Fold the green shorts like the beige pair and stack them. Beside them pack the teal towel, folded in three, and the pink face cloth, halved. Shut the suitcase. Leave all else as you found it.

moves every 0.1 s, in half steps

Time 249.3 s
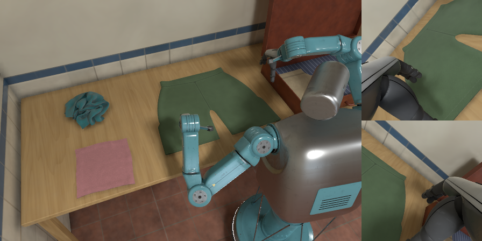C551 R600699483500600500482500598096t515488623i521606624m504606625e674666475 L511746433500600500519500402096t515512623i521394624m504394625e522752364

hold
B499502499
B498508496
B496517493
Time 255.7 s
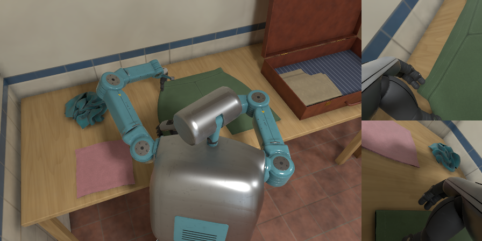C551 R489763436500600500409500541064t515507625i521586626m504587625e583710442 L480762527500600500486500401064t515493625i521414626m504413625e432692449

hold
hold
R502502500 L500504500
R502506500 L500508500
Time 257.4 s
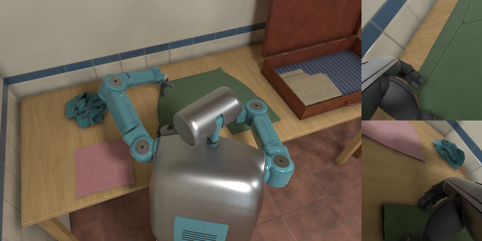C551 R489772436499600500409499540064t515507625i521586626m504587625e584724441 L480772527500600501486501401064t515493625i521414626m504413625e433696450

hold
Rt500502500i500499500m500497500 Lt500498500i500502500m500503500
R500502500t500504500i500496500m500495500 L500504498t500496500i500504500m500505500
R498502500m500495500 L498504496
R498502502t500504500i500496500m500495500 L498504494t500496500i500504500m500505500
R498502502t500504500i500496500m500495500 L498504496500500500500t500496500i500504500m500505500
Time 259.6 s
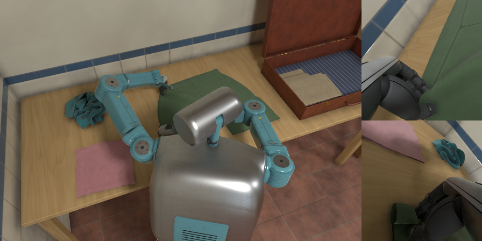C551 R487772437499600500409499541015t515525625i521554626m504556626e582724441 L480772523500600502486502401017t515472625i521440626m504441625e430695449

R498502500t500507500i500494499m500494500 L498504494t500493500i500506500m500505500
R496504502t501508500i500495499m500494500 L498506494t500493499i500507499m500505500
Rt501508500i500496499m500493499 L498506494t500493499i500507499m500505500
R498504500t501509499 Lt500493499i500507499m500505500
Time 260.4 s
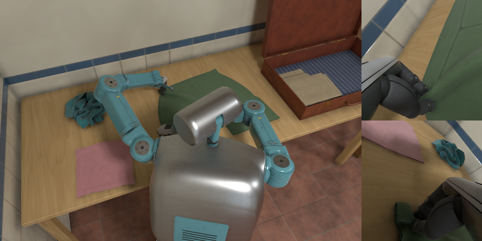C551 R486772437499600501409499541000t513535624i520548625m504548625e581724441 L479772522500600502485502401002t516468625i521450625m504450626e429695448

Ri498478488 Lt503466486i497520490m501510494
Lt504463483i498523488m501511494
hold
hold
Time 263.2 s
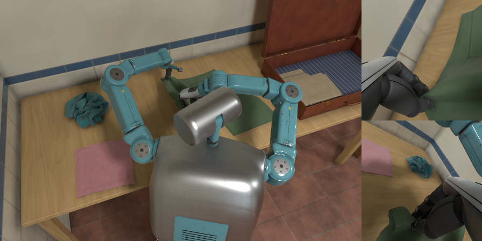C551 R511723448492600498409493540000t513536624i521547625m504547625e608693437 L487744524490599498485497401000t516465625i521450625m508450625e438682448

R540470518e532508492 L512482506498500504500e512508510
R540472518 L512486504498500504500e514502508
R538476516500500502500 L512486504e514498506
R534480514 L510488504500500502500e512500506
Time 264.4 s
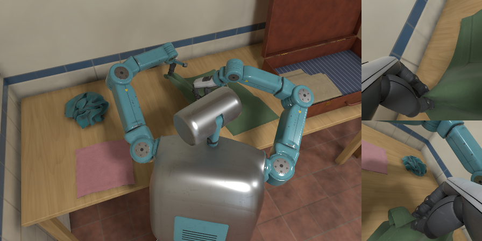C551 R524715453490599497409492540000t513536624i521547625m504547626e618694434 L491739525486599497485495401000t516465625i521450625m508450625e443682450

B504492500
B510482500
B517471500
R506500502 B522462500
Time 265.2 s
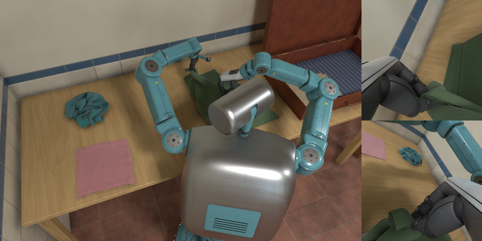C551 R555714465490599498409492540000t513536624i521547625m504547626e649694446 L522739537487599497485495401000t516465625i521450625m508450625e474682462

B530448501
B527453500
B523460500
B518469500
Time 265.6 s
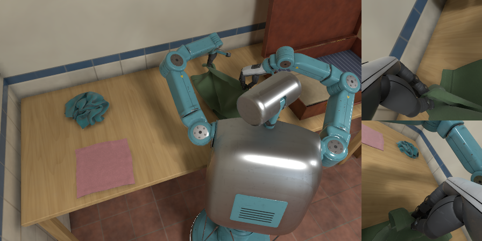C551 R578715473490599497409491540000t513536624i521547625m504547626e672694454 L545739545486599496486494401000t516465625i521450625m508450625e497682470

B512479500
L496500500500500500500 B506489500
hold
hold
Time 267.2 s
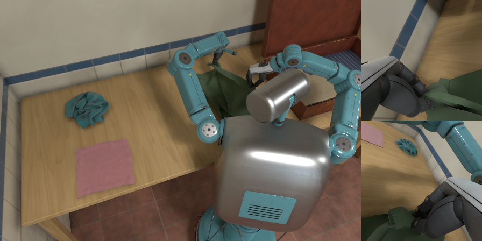C551 R584715475490599497409492540000t513536624i521547625m504547626e678694457 L551739548486599496486494401000t516465625i521450625m508450625e503682473

R488500496 L486500496 B502496498
R484498496500498500500 L480500494500498500500 B503494497
R478498492 L474498492 B504493497
R476500492 L472500490 B506491497
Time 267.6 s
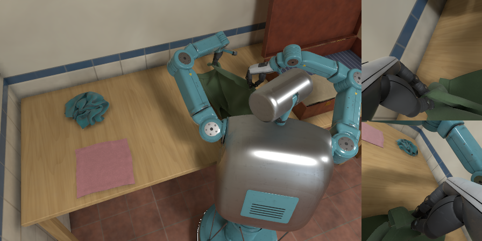C551 R584714475490599497409492540000t513536624i521547625m504547626e679693458 L551739547486599497486495401000t516465625i521450625m508450625e503682472

R474500492 L468502488500498500500 B506490496
R470498490500498500500 L466500488 B506489495
R466498488 L462498488500498500500 B507489495
R464500488500498500500 L458500486 B508488495
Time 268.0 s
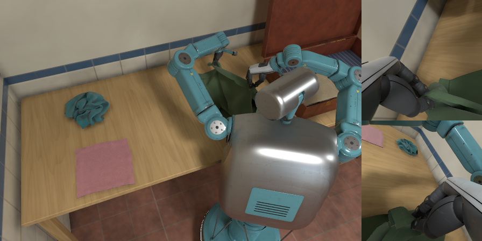C551 R584714475490599497409492540000t513536624i521547625m504547626e679691460 L551739547487599497485495401000t516465625i521450625m508450625e503682472

R464502490500498500500 L456502486498498500500 B508487495
R464500488500498500500 L456500486 B508486494
R462498486500498500500 L456498484500498500500 B508486494
R460498486500496500500 L456498486500496500500 B508486494
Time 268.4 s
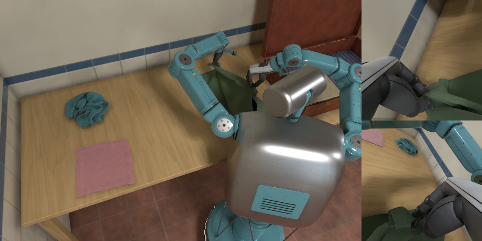C551 R584715475490599497409492541000t513536624i521547625m504547626e680690462 L551739547487599497485495401000t516465625i521450625m508450625e504683471

R460500488 L456500486 B508487494
R462500488 L456500486500498502500 B508487494
R464500488500498502500 L456500486500498502500 B508487495
R466500488 L460500486500498500500 B507488495
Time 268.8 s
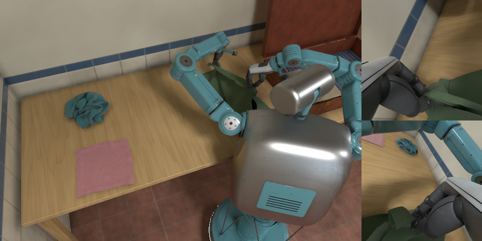C551 R584715475490599497409492540000t513536624i521547625m504547626e681689464 L551739548486599497485495401000t516465625i521450625m508450625e506685470

R468500490500498500500 L464500488 B507489495
R470498490 L464500488500498500500 B506489495
R474498490500498500500 L468500490 B505490496
R478498492 L474500490500498500500 B505492497
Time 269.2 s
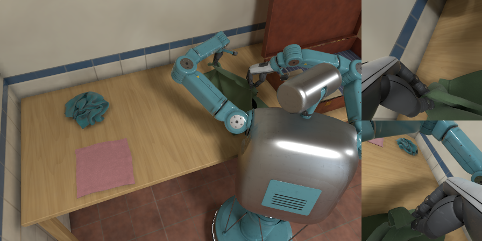C551 R585715475490599497409492540000t513536624i521547625m504547626e682688465 L551739547486599497485495401000t516465625i521450625m508450625e507687469

R478500492 L478500492 B505494497
R482502496 L480500496 B504495498
R490500496 L486500496 B502496498
R494498496 L492498496 B501497499
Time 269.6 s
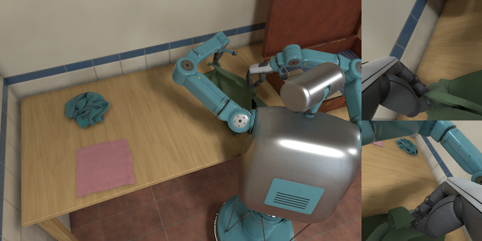C551 R584715475490599497409492541000t513536624i521547625m504547626e682687465 L551739548486599497485495401000t516465625i521450625m508450625e507689469

R496498498502498500500
hold
R500500500500500500500
L500500500
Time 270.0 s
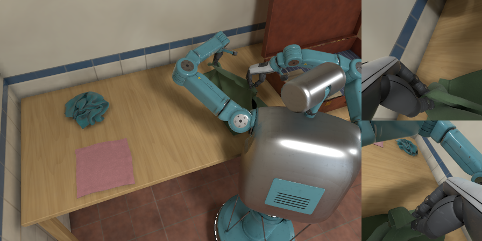C551 R584714475490599498409492540000t513536624i521547625m504547626e682687465 L551739547486599497485495401000t516465625i521450625m508450625e508689468

hold
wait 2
R506504502 L502502500
R512508504500502500500e516496498 L502506502500500502500
R518514508498504502500e528488494 L504510502498500504500
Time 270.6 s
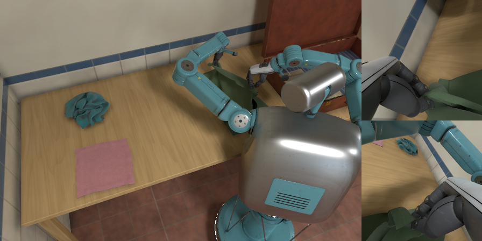C551 R585715475490599498409492540000t513536624i521547625m504547626e683687465 L551740547486599497485495401000t516465625i521450625m508450625e508689469

R524516512e534480492 L506512504498500504500
R530522512498504504500e538486492 L508514504498500504500
R534528514498506504500e542502494 L508518504498500504500
R534530516498506504500 L508520506498500506500
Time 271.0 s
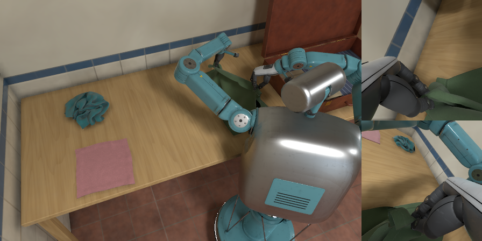C551 R591720478487599497411490544000t513536624i521547625m504547626e691685464 L553743548483598495485493401000t516465625i521450625m508450625e510688471

R534530516498506502500 L508520506498500506500
R532530514498506502500 L510520506498500506500
R532532514498506504500 L510518506498500506500
R532532514496506504500 L508518506498500504500
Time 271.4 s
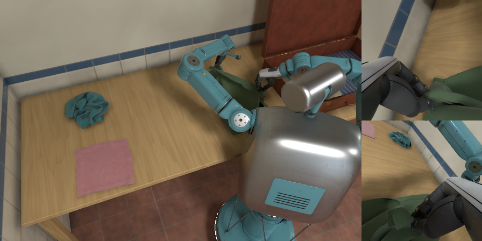C551 R598727482484599496413488548000t513536624i521547625m504547626e699690464 L555747549478597493486490401000t516465625i521451625m508450625e514687474

R530532514 L508520506498500504500
R528534514498504502500 L508520506498500506500
R528534514498506502500 L510518506498500506500
R528536512498508502500 L510516506500500504500
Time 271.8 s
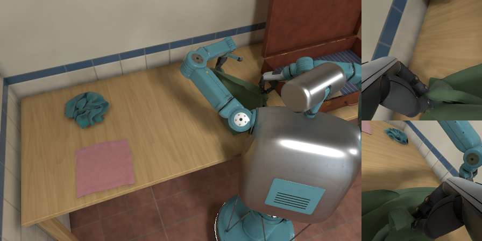C551 R604734485482598494415487551000t513536624i521547625m504547626e705695463 L556751551475596492487488402000t516465625i521451625m508450625e517687477

R528538512498508502500 L508518506500500504500
R526538512498506504500 L508518506498500506500
R526538512498506502500 L510518506498500506500
R526538512498506502500 L510518506498500506500
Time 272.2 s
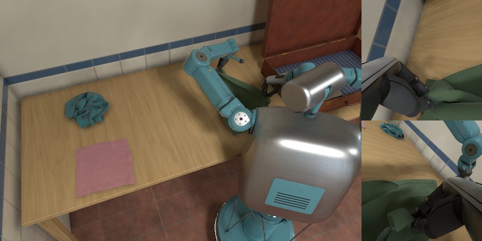C551 R610742487480598494418486555000t513536624i521547625m504547626e711701462 L559755552471595491487487402000t516465625i521451625m508450625e521687480

R524540512496506502500 L508520506498500504500
R522542512496506502500 L508520508498500504500
R520542510498508502500e516520494 L508520506498500506500
R518542508498508502500e516518494 L508520506498500506500
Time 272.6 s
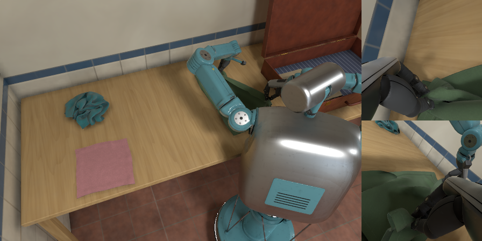C551 R614751490478597493421486560000t513536624i521547625m504547626e715706461 L560759553468594489488484402000t516465625i521451625m508450625e525687483

R516542508498508502500 L506522506498500506500
R516544510496508502500 L506524506498500506500
R514544508496506502500 L506524506498500508500
R512540506498506502500 L506522506
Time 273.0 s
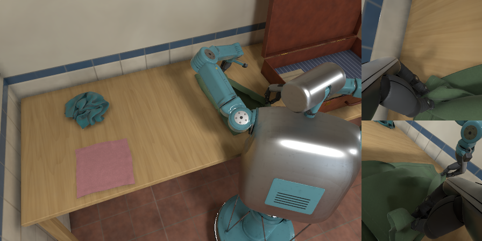C551 R617759491476597492424486563000t513536624i521547625m504547626e718712460 L562763554464593487489482402000t516465625i521451625m508450625e529689487

R510534506498506502500 L504518506500502506500
R508526504498506502500 L502514504
R506520504 L500510504500500504500
hold
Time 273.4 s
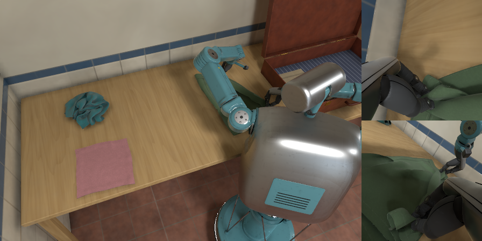C551 R619766492474596492426485566000t513536624i521547625m504547626e719717459 L563767555461591487489481402000t516465625i521451625m508450625e532690488

L498502502
hold
hold
R498492498 L494496500
R494482496 L490490498
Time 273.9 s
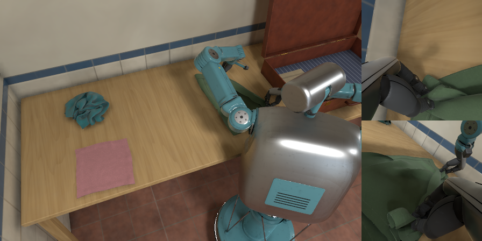C551 R619767493474596492427485566000t513536624i521547625m504547626e719716459 L563767555460591487489481402000t516465625i521451625m508450625e532690489

R488470494 L484482494
R484462494 L480476494
R480452492 L478470492
R476446490 L474466492
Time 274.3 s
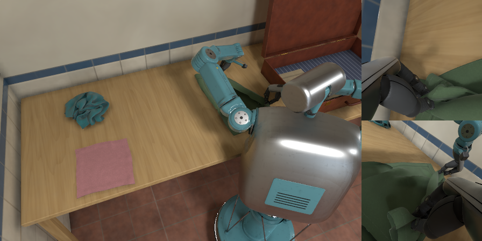C551 R616759491474596492427485566000t513536624i521547625m504547626e717712461 L560762553460591487489481402000t516465625i521451625m508450625e529688486

R474444488 L472466490
R472444488 L472470490
R468446486 L472470490
R466450486 L472472490500500498500
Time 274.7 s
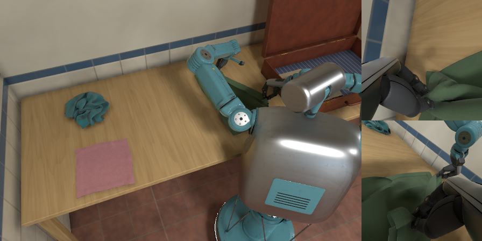C551 R610747489474596492427485566000t513536624i521547625m504547626e712705463 L554756551460591487489481402000t516465625i521451625m508450625e524685482

R464450484e466460508 L472472488
R464450484500502498500 L472474488500502498500
R460450482 L472474488500502498500
R458452480 L472474490500500498500
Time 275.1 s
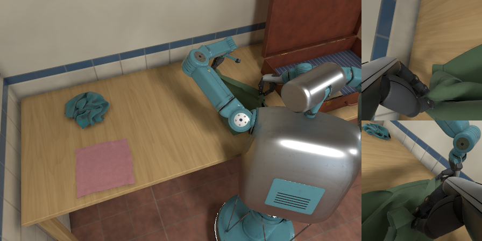C551 R602737486474596492427486567000t513536624i521547625m504547626e705698464 L549750549462592487489482402000t516465625i521451625m508450625e518685477

R456454480 L470476490500500498500
R456454478500500498500 L470478488500500498500
R452456478 L472478488502500498500e470512476
R452458478 L472478488502500498500
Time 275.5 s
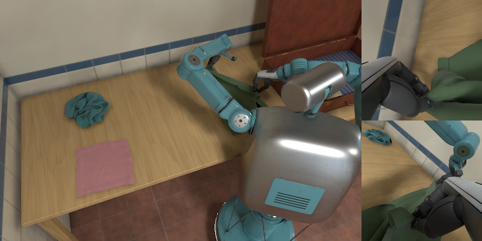C551 R592728482475597492427487567000t513536624i521547625m504547626e695691465 L543745546463592488489483402000t516465625i521451625m508451625e512686472

R452462478e452464496 L470482488500500498500
R450466478e452444486 L470482488500500496500e486508488
R450468478e450432476 L470484488e476510476
R450470476e450432470 L470484488502502498500
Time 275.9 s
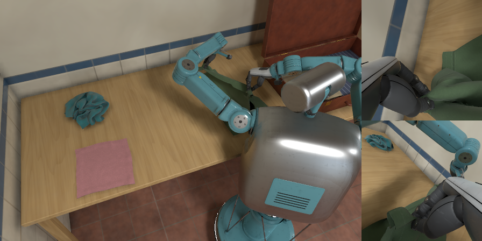C551 R582721477475597492427487567000t513536624i521547625m504547626e685680462 L537742544465593488489483402000t516465625i521451625m508451625e507688467

R448474476e448436466 L472486488
R446476478500500500500e444446466 L470488488500500498500
R446474478e444462472 L470488488
R444476476e446478478 L470488488
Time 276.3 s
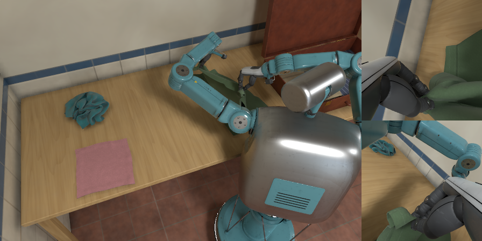C551 R573716473476597492427487567000t513536624i521547625m504547626e674670456 L531739541467594489488484402000t516465625i521451625m508451625e503691463

R444480476e444476472 L470490488502500500500
R444482478e444478470 L470492488502500498500
R450486480 L472492488
R458490482 L478494490
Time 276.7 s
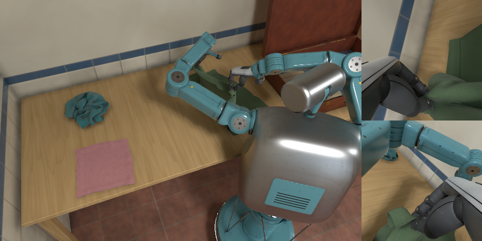C551 R561712469476597492427487567000t513536624i521547625m504547626e662666451 L525737539468594490488485402000t516465625i521451625m508451625e499696458

R468492486 L484496494
R478494490 L488498496
R488498494 L492498498
hold
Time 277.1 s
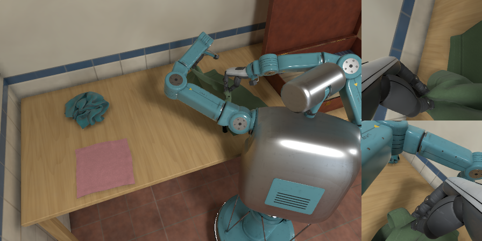C551 R554711466476597492427487567000t513536624i521547625m504547626e657666449 L521737537468594490488485402000t516465625i521451625m508451625e498697457

hold
hold
hold
hold
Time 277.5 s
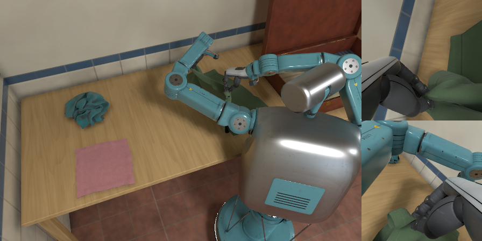C551 R554711466475597492427487567000t513536624i521547625m504547626e657666449 L521737537468594490488485402000t516465625i521451625m508451625e498697457

L502500500
R508500504 L506502502498500502500
R516504506498502504500 L510502504498500504500
R528508510496502506500 L516504508496500508500
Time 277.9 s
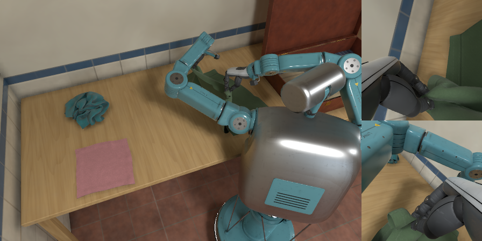C551 R556711466474596492427486567000t513536624i521547625m504547626e659666450 L522737538466593489488484402000t516465625i521451625m508451625e498696458

R536510512496504508500 L522506510496500512500
R542514516496504510500 L526510512494500516500
R546518518494504510500 L528512512494500518500
R548522518494504510500 L528512512494500518500
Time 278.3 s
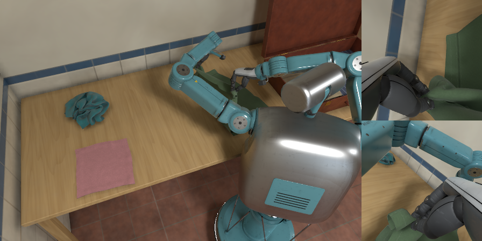C551 R564714470467594490430483569000t513536624i521547625m504547626e670666453 L527739540456589485490479403000t516465625i521451625m508451625e504689464

R546526516494504508500 L526514512494500516500
R544528514494504508500 L524514510496500514500
R544530516494504508500e550528522 L522516510496500512500
R542534516494504506500e552544530 L522520510496500510500
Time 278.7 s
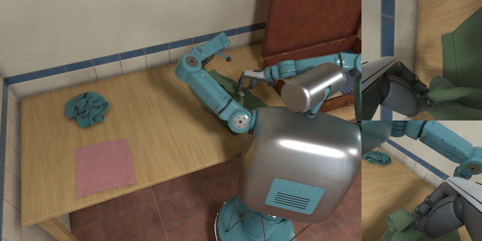C551 R573720473461591487433482572000t513536624i521547625m504547626e681670456 L532741542447583482493474404000t516465625i521451625m508451625e512685471

R540538516496504506500e550554532 L522522512496500510500
R538540516496504506500 L518522510496502510500
R538540514496504506500 L518522508496502510500
R536542514494504506500 L518522510496500512500
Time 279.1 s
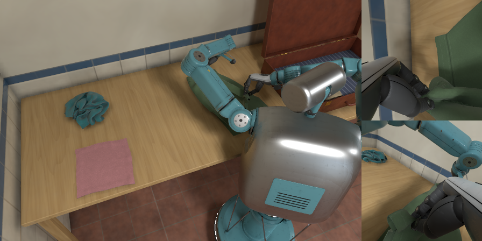C551 R582729476456589485436481575000t513536624i521547625m504547626e691679461 L536746544441578479495471405000t516465625i521451625m508451625e518683476

R534542512494504508500 L518522510496500512500
R534544512494504506500 L516522508496500510500
R530544510496504506500 L514522508498500510500
R528546512496506504500 L514522508498500510500
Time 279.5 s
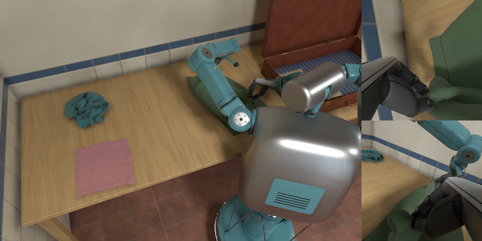C551 R588738479451586483439480577000t513536624i521547625m504547626e699689464 L540751546434572477498468405000t516465625i521451625m508451625e526683482

R528548512494506504500 L514524508496500510500
R528548510494504506500 L514524508496500510500e526516522
R526548508494504506500 L514524508496502510500e520522520
R520544508494504504500 L512520506498502508500e516522518
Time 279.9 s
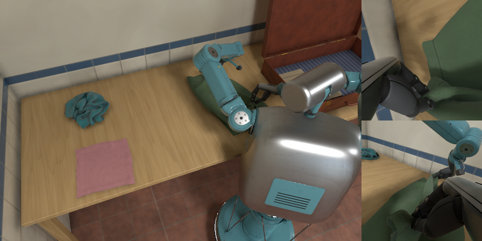C551 R593747481447583482443481580000t513536624i521547625m504547626e705701465 L542755547430567475500465406000t516465625i521451625m508451625e532686487

R516538508496504502500 L508516506498500506500
R512530506498504502500 L504512504498500506500
R510522504 L504510504
R506512502498502500500
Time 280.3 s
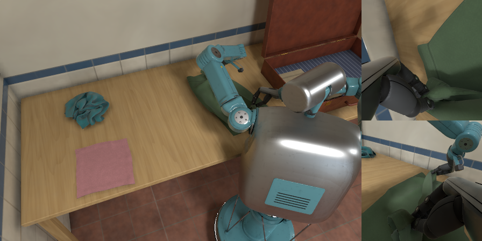C551 R596754483445581481445481581000t513536624i521547625m504547626e708708464 L544758548427563474501463407000t516465625i521451625m508451625e535688489

hold
hold
hold
R506506502 L504502504500500502500
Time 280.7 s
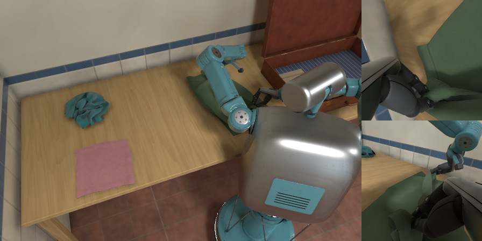C551 R597755483445581481445482582000t513536624i521547625m504547626e708709464 L545759548427563474501463407000t516465625i521451625m508451625e535688489

R512512504 L512508506498500504500
R516516506498502500500 L516510508498500504500e518512510
R516518506 L516508508498502504500e512518510
R516518504498502498500 L514508508500502504500e512518510
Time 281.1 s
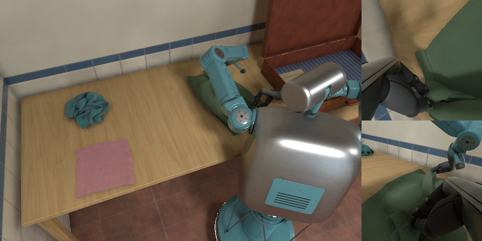C551 R599758484444581481446482582000t513536624i521547625m504547626e711711463 L548761549425560473502462407000t516465625i521451625m508451625e539691492

R514516504 L514508508500500504500e518516512
R510510504 L508506506e508512506
hold
hold
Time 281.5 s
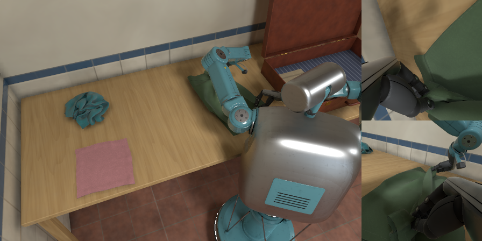C551 R601760484445581481446483583000t513536624i521547625m504547626e712712463 L550762550424559473503462408000t516465625i521451625m508451625e541693493

hold
L498498502
Rt505530487i497481490m501490494 L498498502t503467485i497520490m497509495
R504498500t503510496i499501499m500507499 L500496504t501487495i499501499m497495500
R508496500t502481502i500528503m499527502 L504496506t499515500i500474502m498471502
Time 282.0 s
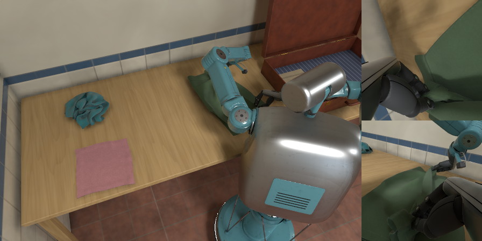C551 R602760484445581481446483583000t513537623i521550625m506553626e712711463 L550762551424559473503462408002t516464624i521448626m504447625e541693493

R510496502502500498500t502467501i501539501m498539499 L508496508t499530500i500461501m500466502
R512494504502500496500t502466501i500533500m499533498 L512498508t499535499i499469499m500474500
R516492504502500494500t500481499i500519498m500517498 L514496508500500498500t499521499i500481497m500484498
R518490502502500494500t500494499m500505499 L514494508502500494500t500507499i500493499
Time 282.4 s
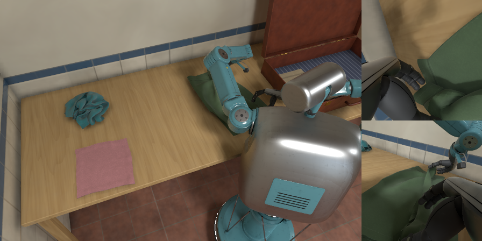C551 R605759485447583482446483582068t515505625i521587626m504589625e714708462 L552761552424559473503462408066t515496624i521414626m504415626e544694494

R520490502502500494500e506466494 L516492510504500490500i500497500
R518490502502500492500 L516490510504500488500t500499500
R516488504502500492500 L516488510504500488500
R514486502502500492500 L514488508504500488500
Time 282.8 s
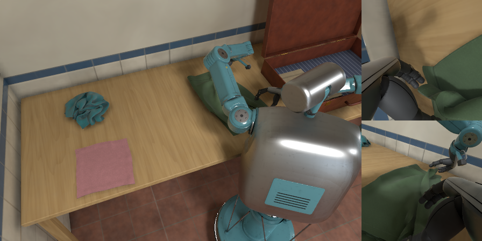C551 R609757486452586483445485582071t515504624i522589625m504589625e715701461 L556759555430567475500465406070t515496624i521411626m504411625e544693494

R512486502504500492500 L510488506504500488500
R510486502504500492500 L508488504506500488500
R508484502504500490500 L508486504506500486500
R506484502502500490500 L508484502506500486500
